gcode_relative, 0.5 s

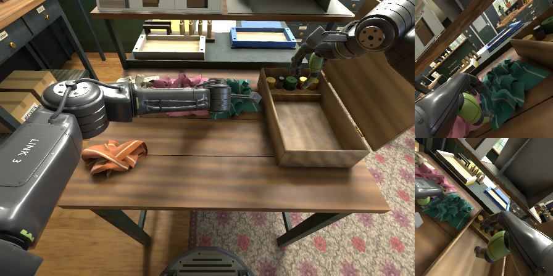R 559 -251 205, 9 1 -100, 98 16 9, 40, tips 15 19 124, 24 75 125, 6 74 125, -9 40 66, -21 39 60. L 632 -34 55, 32 0 -95, -95 1 -32, 51, tips 15 -16 124, 21 -81 126, 4 -82 125, -12 -83 122, -27 -84 109. Base. Head 0 52. Camera 100 12 521, 61 -1 -79, 0 -100 1

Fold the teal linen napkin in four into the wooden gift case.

T1 G91 G1 X0.0 Y0.0 Z0.0 A0.0 B0.0 C0.0 S40.0
T2 G91 G1 X1.8 Y-0.2 Z-17.3 A0.0 B0.0 C0.0 S55.1
